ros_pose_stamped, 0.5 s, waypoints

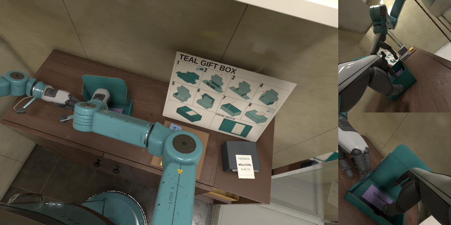R 491 80 97, 9 2 -100, 98 19 9, 42, tips 15 8 124, 15 86 125, 7 44 63. L 466 188 55, 8 -51 -85, -12 85 -52, 12, tips 15 -27 125, 15 -66 125, 7 -43 74. Base. Camera 211 -199 797, 43 5 -90, 28 -96 8
right_pose: {position: {x: 0.4911, y: 0.0796, z: 0.0973}, orientation: {x: 0.636, y: 0.771, z: 0.037, w: 0.028}}
right_gripper: {position: 0.0420}
right_thumb: {thumb_x: 0.0149, thumb_y: 0.0083, thumb_z: 0.1245}
right_index: {index_x: 0.0154, index_y: 0.0861, index_z: 0.1251}
right_middle: {middle_x: 0.0065, middle_y: 0.0444, middle_z: 0.0631}
left_pose: {position: {x: 0.4663, y: 0.1876, z: 0.0550}, orientation: {x: -0.070, y: 0.960, z: -0.269, w: 0.023}}
left_gripper: {position: 0.0124}
left_thumb: {thumb_x: 0.0147, thumb_y: -0.0271, thumb_z: 0.1246}
left_index: {index_x: 0.0152, index_y: -0.0656, index_z: 0.1253}
left_middle: {middle_x: 0.0066, middle_y: -0.0435, middle_z: 0.0740}
base: {forward: 0.0000, left: 0.0000, turn_left: 0.000}

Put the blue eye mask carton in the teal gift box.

right_pose: {position: {x: 0.4317, y: 0.0405, z: 0.1070}, orientation: {x: 0.602, y: 0.795, z: 0.060, w: 0.050}}
right_gripper: {position: 0.0390}
right_thumb: {thumb_x: 0.0148, thumb_y: 0.0089, thumb_z: 0.1245}
right_index: {index_x: 0.0154, index_y: 0.0841, index_z: 0.1251}
right_middle: {middle_x: 0.0065, middle_y: 0.0432, middle_z: 0.0739}
left_pose: {position: {x: 0.4648, y: 0.1901, z: 0.0457}, orientation: {x: -0.072, y: 0.963, z: -0.258, w: 0.020}}
left_gripper: {position: 0.0000}
left_thumb: {thumb_x: 0.0148, thumb_y: -0.0271, thumb_z: 0.1246}
left_index: {index_x: 0.0171, index_y: -0.0546, index_z: 0.1223}
left_middle: {middle_x: 0.0065, middle_y: -0.0435, middle_z: 0.0740}
base: {forward: -0.0001, left: 0.0000, turn_left: 0.000}
